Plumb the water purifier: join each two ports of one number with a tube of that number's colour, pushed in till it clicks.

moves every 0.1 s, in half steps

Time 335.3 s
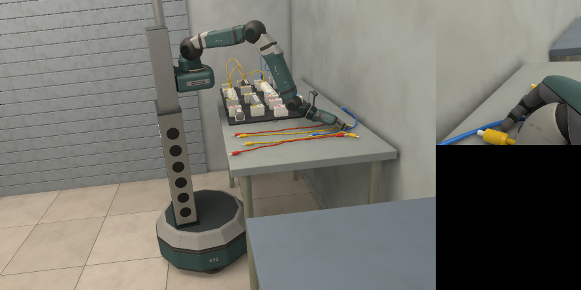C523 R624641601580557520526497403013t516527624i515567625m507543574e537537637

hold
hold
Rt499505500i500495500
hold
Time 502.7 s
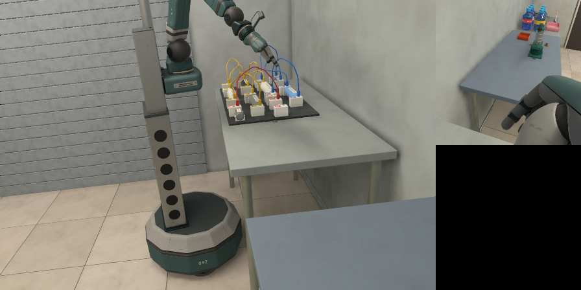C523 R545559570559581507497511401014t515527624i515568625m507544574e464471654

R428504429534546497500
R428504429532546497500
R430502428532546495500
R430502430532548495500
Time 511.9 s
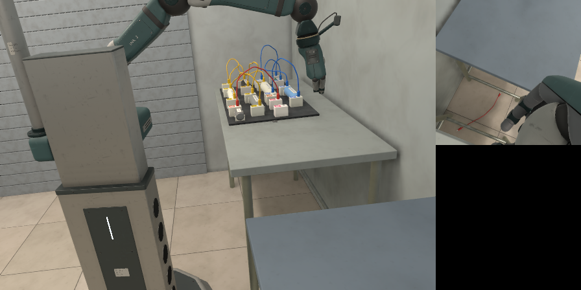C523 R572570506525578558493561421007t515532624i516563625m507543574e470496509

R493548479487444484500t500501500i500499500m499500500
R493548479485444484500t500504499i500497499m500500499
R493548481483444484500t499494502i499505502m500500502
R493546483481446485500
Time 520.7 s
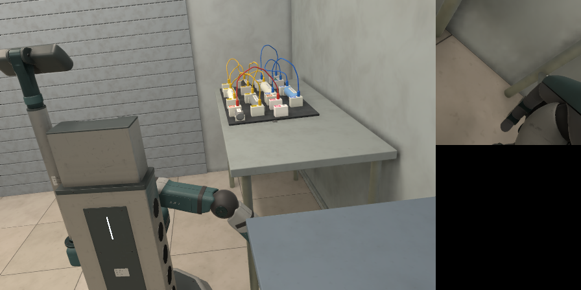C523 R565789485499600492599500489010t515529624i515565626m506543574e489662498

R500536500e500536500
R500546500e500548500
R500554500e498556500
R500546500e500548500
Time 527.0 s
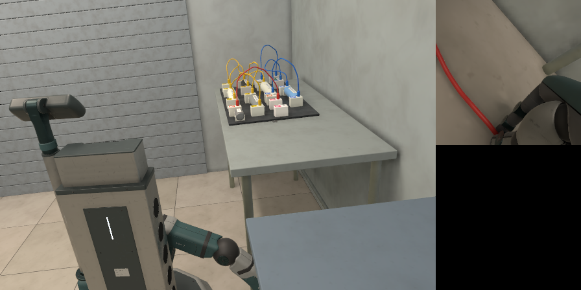C523 R565835482498599489600501493000t517540625i519556627m506545563e486711498

R502440510t499511496i500485495
R501454508t498508497i499488496
R501476504m500500502
hold
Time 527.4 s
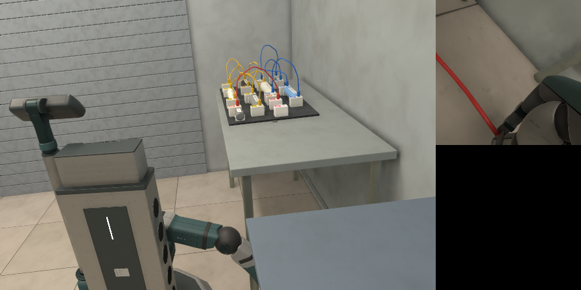C523 R565826484499599489600501494000t515540625i516557627m506545563e489700498

Rm500499502
hold
Rm500500501
Rm500500501
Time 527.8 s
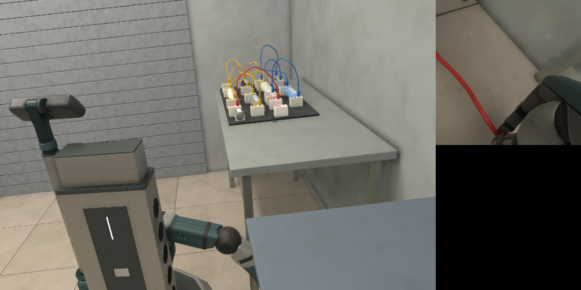C523 R565826484498599489600501494000t515540625i516557627m506544565e489700498

hold
hold
hold
hold
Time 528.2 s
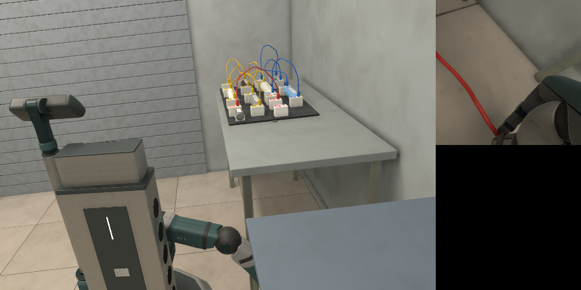C523 R565826484498599489600501494000t515540625i516557627m506544566e489700498

R501472504
R501442506500498500500
R501422508i502487496
R499422508
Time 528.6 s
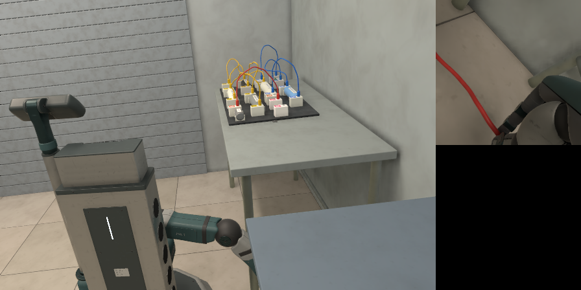C523 R565817485499599489600501495000t515540625i516557627m506544566e490690498

R499420508i502488497
R499418508500498502500i502487496
R499420508t500508498i502488497
R501420508500498500500
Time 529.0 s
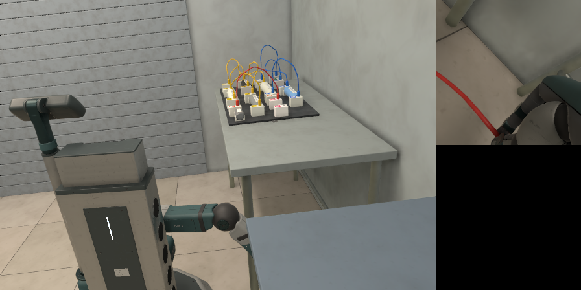C523 R565800486499599489600501496000t515539625i516555627m506544566e489674499

R499422508
R499420508m500500501
R499420508500498502500
R501418508
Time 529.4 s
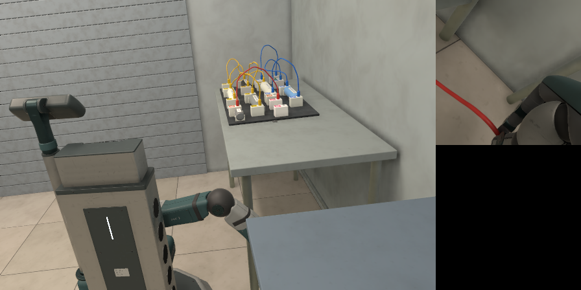C523 R565784488499599489600500497000t515540625i516557627m506544567e485660501

R499418508
R501414508
R501410506500498500500
R501408504
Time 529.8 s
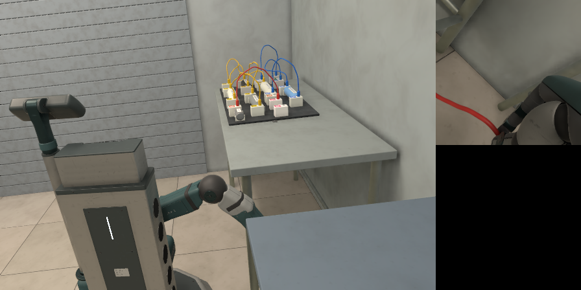C523 R565766489499599489600501497000t515540625i516557627m506544567e480647502

R500404502
R500400500
R500396500
R500396500
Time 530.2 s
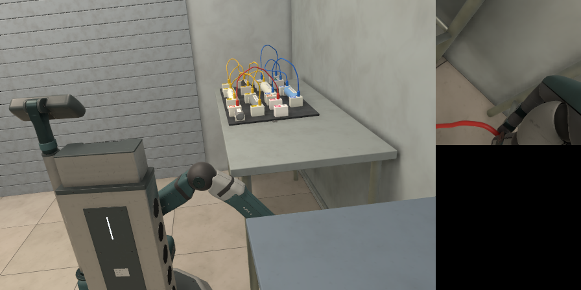C523 R565746490499599489600501498000t515540625i516557627m506544567e472635504

R502396500
R502396500t500509497i502487496m500500499
R502396500t500511496i502486495m500500498
R500396500i502485495m500500497
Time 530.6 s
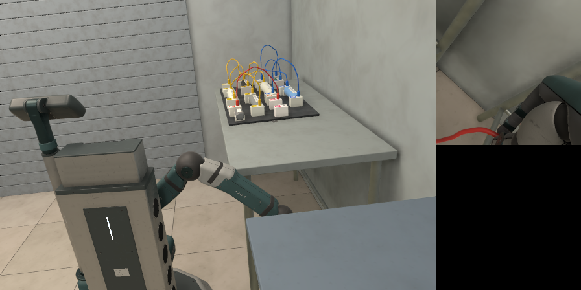C523 R565725490499599489600501498000t515540625i516556627m506544566e463626505

R500396500t501513496i503484495m500501498
R500396500t501514495i503482494m500501498
R500396500
R502396500
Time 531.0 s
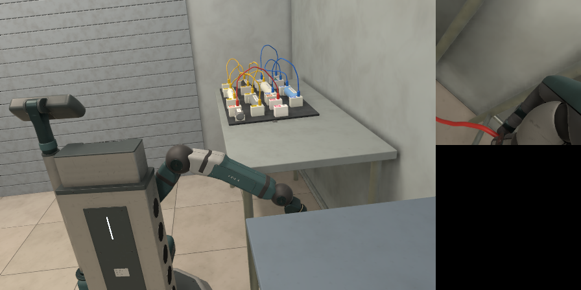C523 R565704490499599489600501498000t516539625i516555627m506545563e456619507

R502396500
R500396500
R500402500
R500412500
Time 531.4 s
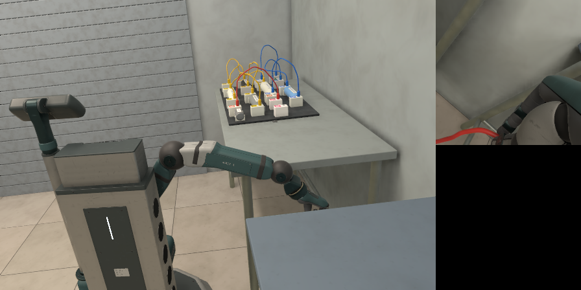C523 R566683490499599489600501498000t516539625i516555627m506545563e451616508

R500446500
R500478500
hold
hold
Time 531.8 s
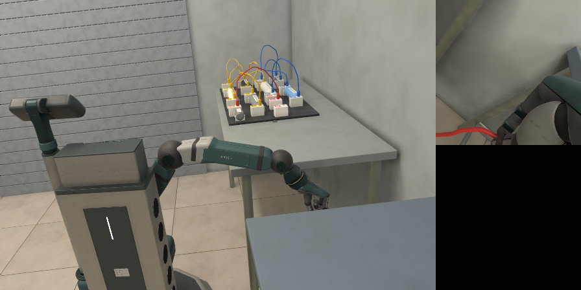C523 R566675490499599489600501498000t516539625i516555627m506545563e450616508

hold
hold
hold
hold
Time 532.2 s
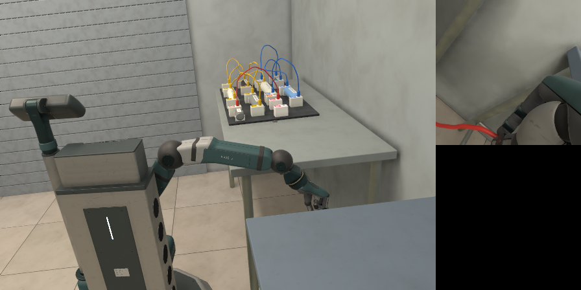C523 R566676490499599489600501498000t516539625i516555627m506545563e450616508

hold
hold
R500500500
hold
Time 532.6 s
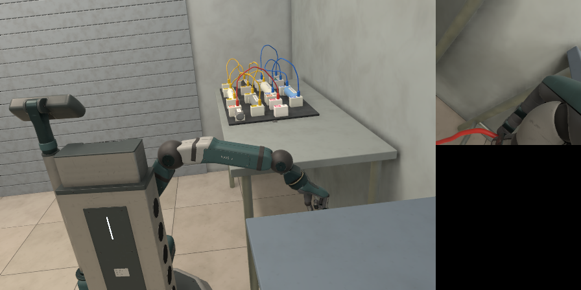C523 R566676490499599489600501498000t516539625i516555627m506545563e450616508

hold
hold
hold
hold
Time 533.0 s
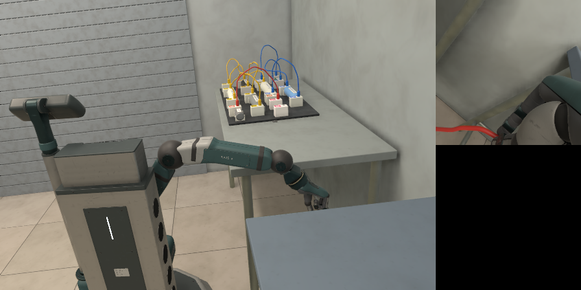C523 R566676490499599489600501498000t516539625i516555627m506545563e450616508

hold
hold
hold
hold
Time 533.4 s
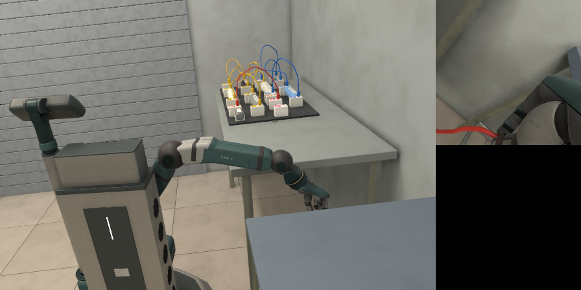C523 R566676490499599489600501498000t516539625i516555627m506545563e450616508

hold
hold
hold
hold
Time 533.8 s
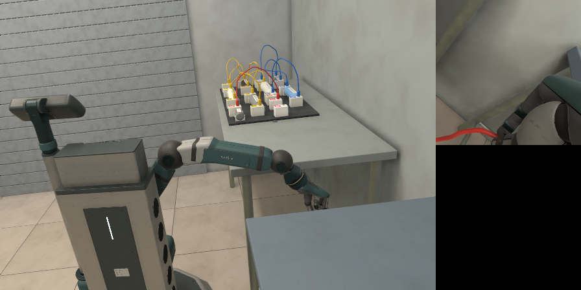C523 R566676490499599489600501498000t516539625i516555627m506545563e450616508

hold
hold
hold
hold
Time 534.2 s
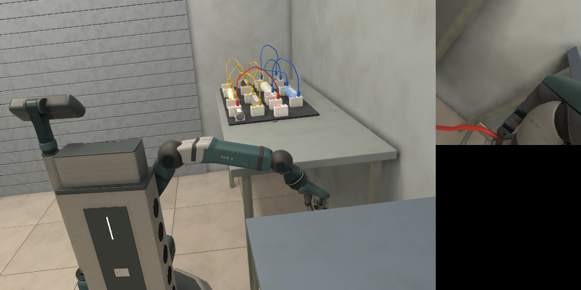C523 R566676490499599489600501498000t516539625i516555627m506545563e450616508

hold
hold
hold
hold
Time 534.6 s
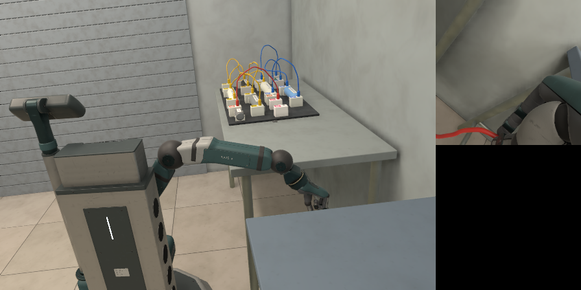C523 R566676490499599489600501498000t516539625i516555627m506545563e450616508

hold
hold
hold
hold
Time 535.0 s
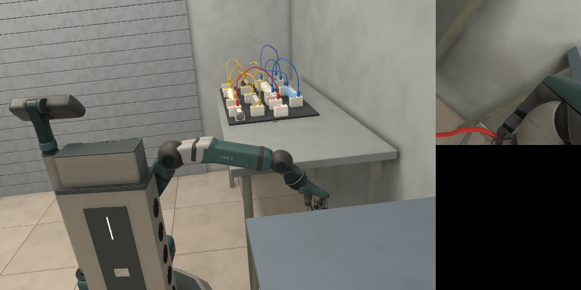C523 R566676490499599489600501498000t516539625i516555627m506545563e450616508

hold
hold
hold
hold
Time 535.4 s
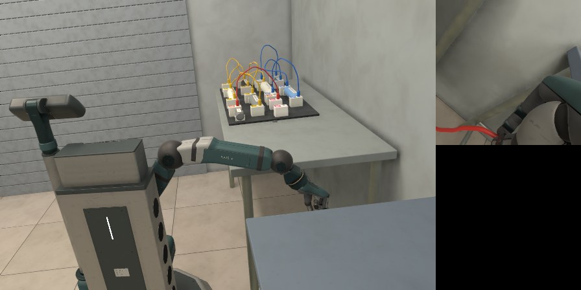C523 R566676490499599489600501498000t516539625i516555627m506545563e450616508

R500500512500498500500
R500500522500496500500
R499500529500496500500
R499498529500496500500
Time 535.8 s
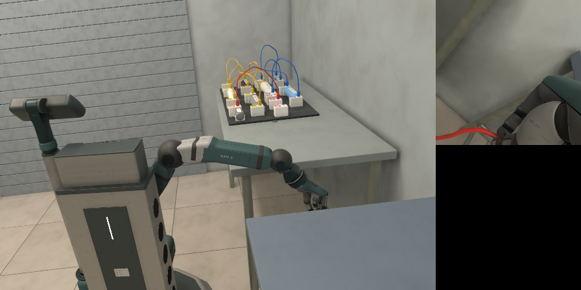C523 R565676493499599489600501500000t516539625i516555627m506545563e450615509

R499498520500496500500
Rt501513496i503485495
Rt500510497i502489496
Rt500509498i502490497m500499501
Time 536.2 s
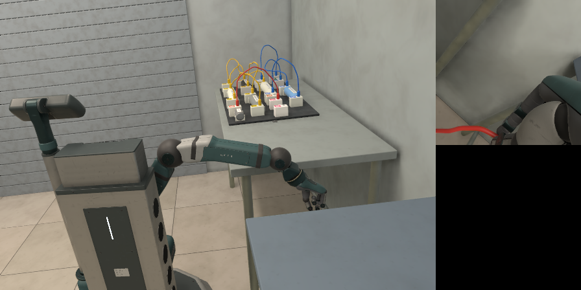C523 R565676496499599489600501502000t516539625i517556627m506545563e450615509

Rm500499502
Rm500499503
hold
R500494500
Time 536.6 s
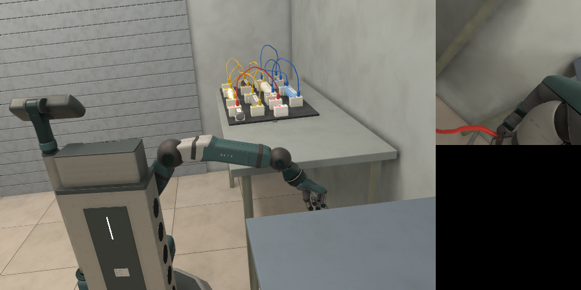C523 R565676496499599489600501502000t516540625i517557627m506544566e450615509

R500486500m500500501e500488500
R500478500e500478500
R500474500e500470500
R500468500e500466500
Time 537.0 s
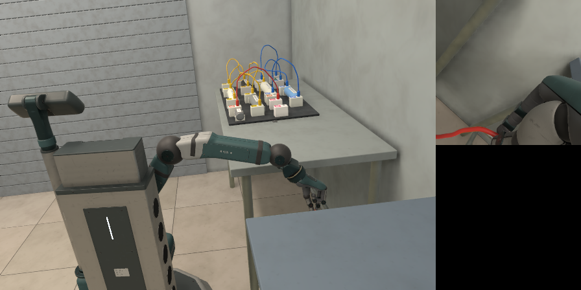C523 R565672496499599489600501502000t516540625i517557627m506544567e450612509

R500460500e500460500
R500454500e500456500
R500448500e498454500
R500442500e498454500
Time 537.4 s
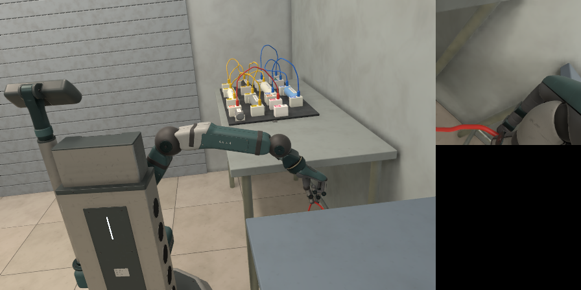C523 R565662496499599489600501502000t516540625i517557627m506544567e450603509

R498446500e498454500
R498454500e500456500
R500458500e500456500
R500458500e502456500
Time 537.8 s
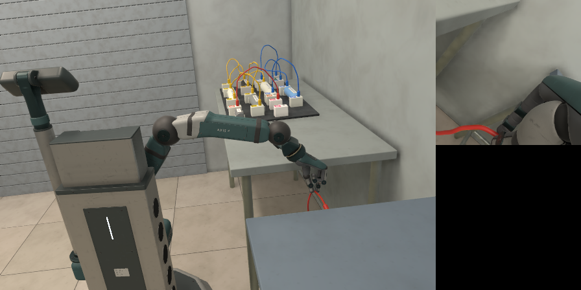C523 R565652496499599489600501502000t516540626i517557627m506544567e449594509

R500458500e500456500
R500456500e500456500
R500454500e500456500
R500456500e500456500
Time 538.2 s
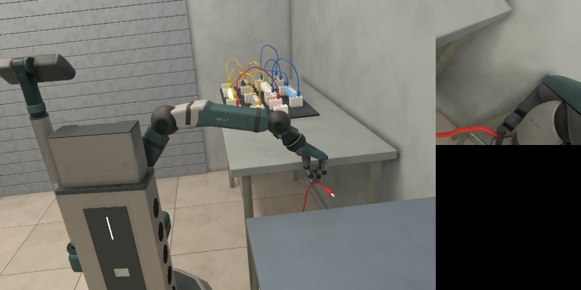C523 R565643496499599489600501502000t516540626i517557627m506544567e449584509

R500458500e500456500
R500456500e500456500
R500456500e500456500
R500452500e500456500
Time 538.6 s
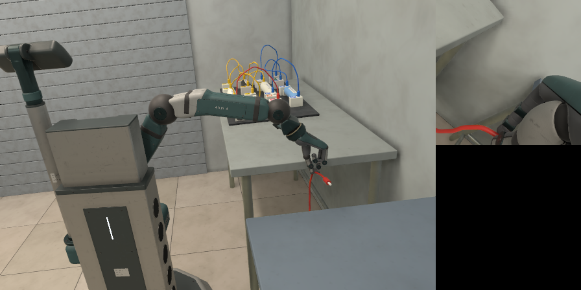C523 R565634496499599489600501502000t516540626i517557627m506544567e449575509

R500454500e500456500
R500456500e500456500
R498458500e500456500
R500458500e500456500
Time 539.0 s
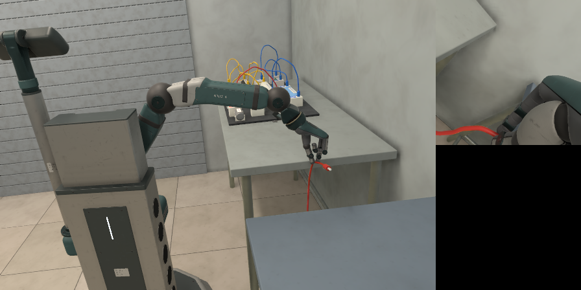C523 R565625496499599489600501502000t516540626i517557627m506544567e449566509

R500454500e500456500
R500454500e500456500
R500456500e500456500
R500456500e500456500
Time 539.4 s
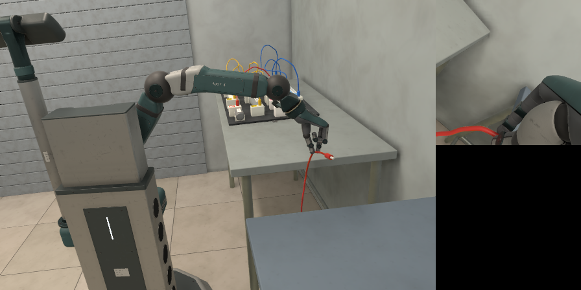C523 R565616496499599489600501502000t516540626i517557627m506544567e449557509

R500458500e500456500
R498454500e500456500
R500456500e500456500
R500456500e500456500
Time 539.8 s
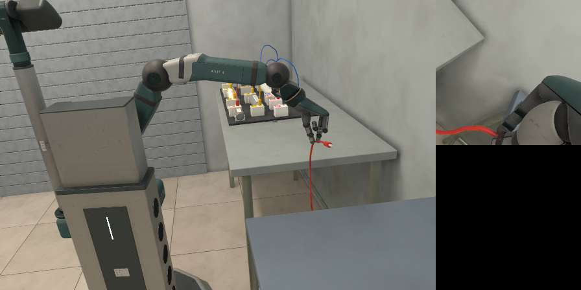C523 R565607496499599489600501502000t516540626i517557627m506544567e449548509

R500456500e500456500
R500454502e500456500
R500456502e500456500
R500456500e500456500
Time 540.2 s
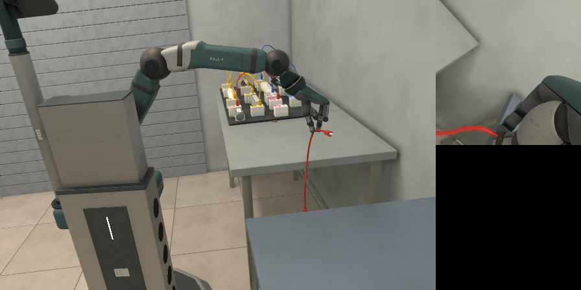C523 R565598496499599489600501502000t516540626i517557627m506544567e449539509

R500458500e500456500
R500456500e500456500
R500456500e500456500
R500456500e500456500
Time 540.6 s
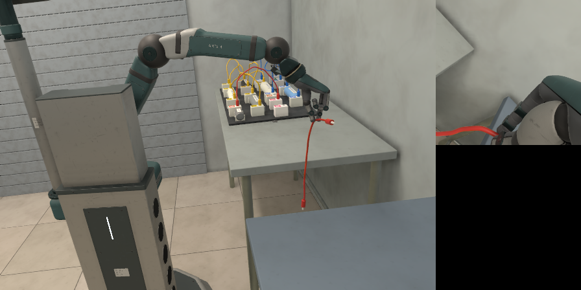C523 R565589496499599489600501502000t516540626i517557627m506544567e449530509

R498456500e500456500
R498456500e500456500
R500460500e500456500
R500466500e502456500
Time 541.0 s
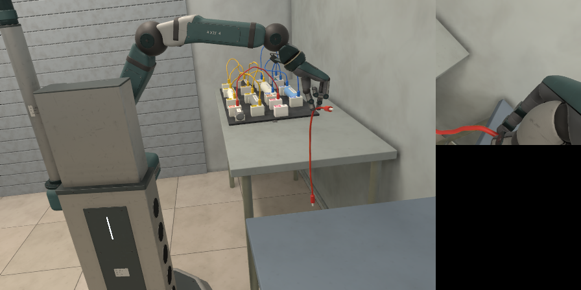C523 R565580496499599489600501502000t516540626i517557627m506544567e449521509

R500472500e502462500
R500478500e500476500
R500486500e500488500
hold
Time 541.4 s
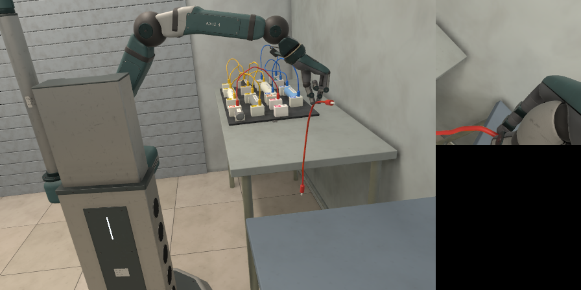C523 R565576496499599489600501502000t516540626i517557627m506544567e450516509

R500496500
hold
hold
hold
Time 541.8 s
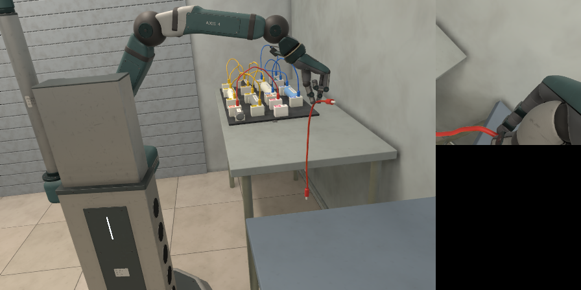C523 R565576496499599489600501502000t516540626i517557627m506544567e449516509

R500496500
R500488500e500488500
R500476500e500474500
R500462500e500460500
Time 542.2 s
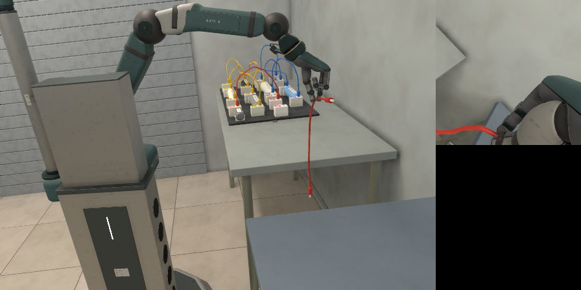C523 R565573496499599489600501502000t516540626i517557627m506544567e449513509

R500452500e500456500
R500440500e498454500
R500446500e498456500
R498452500e500456500
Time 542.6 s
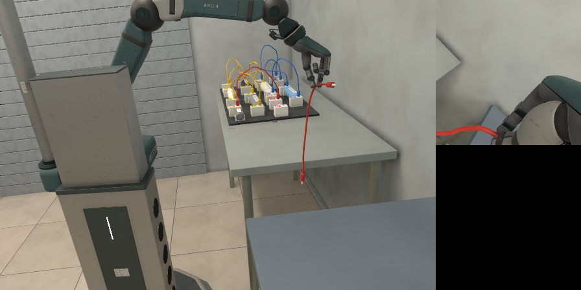C523 R565563496499599489600501502000t516540626i517557627m506544567e449504509

R500458500e500456500
R500456500e500456500
R500458500e500456500
R498458500e500456500
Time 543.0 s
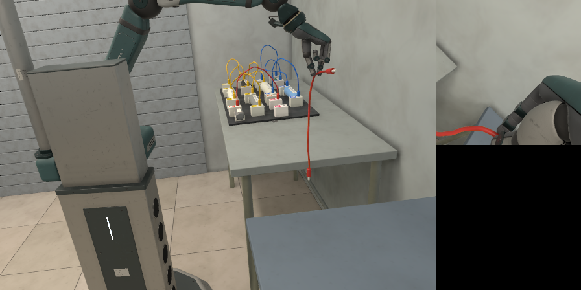C523 R565554496499599489600501502000t516540626i517557627m506544567e449495509

R500456500e500456500
R500456500e500456500
R500456500e500456500
R500458500e500456500
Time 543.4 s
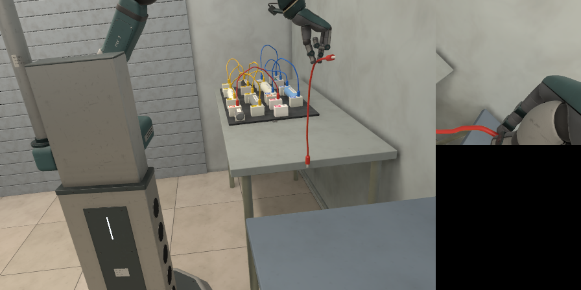C523 R565545496499599489600501502000t516540626i517557627m506544567e449486509

R500462500e500456500
R500476500e500464500
hold
hold
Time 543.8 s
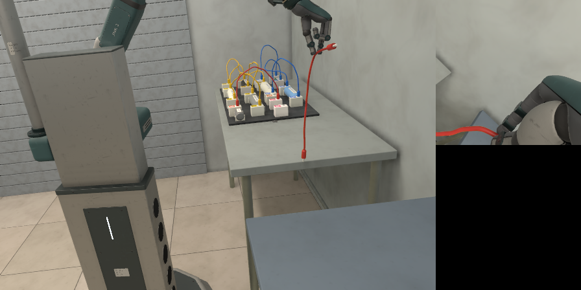C523 R565540496499599489600501501000t516540626i517557627m506544567e450479509

hold
hold
hold
hold
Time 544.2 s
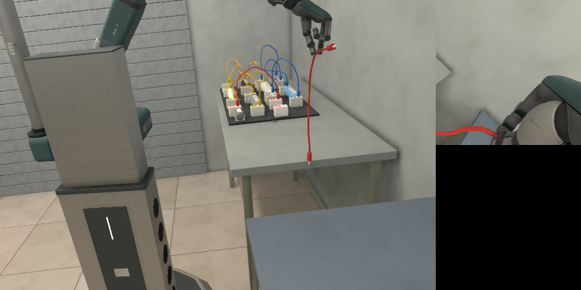C523 R565540496499599489600501502000t516540626i517557627m506544567e450479509

hold
hold
hold
hold
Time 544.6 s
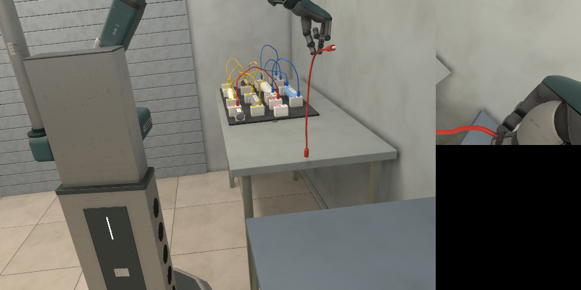C523 R565540496499599489600501502000t516540626i517557627m506544567e450479509

hold
hold
hold
hold
